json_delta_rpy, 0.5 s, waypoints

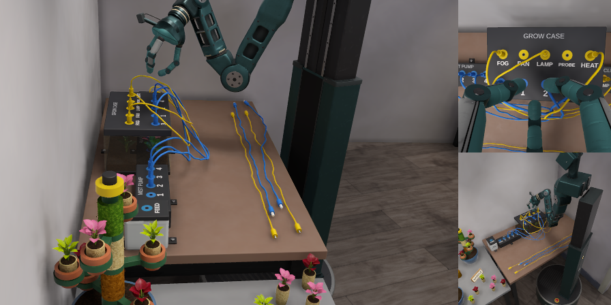R 438 -117 1064, 38 -4 -92, -71 -66 -26, 28, tips 0 -22 152, 19 11 152, -19 11 152. Base. Camera 954 1228 1529, -46 -77 -45, -88 47 8

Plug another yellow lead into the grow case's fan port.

{"arm": {"position": {"x": -29.5, "y": 152.9, "z": -14.8}, "rotation": {"roll": -0.5, "pitch": -11.2, "yaw": 33.0}, "thumb": {"thumb_x": 0.0, "thumb_y": -0.2, "thumb_z": 0.1}, "index": {"index_x": -0.3, "index_y": -0.3, "index_z": 0.2}, "middle": {"middle_x": -0.4, "middle_y": 0.1, "middle_z": 0.1}}}
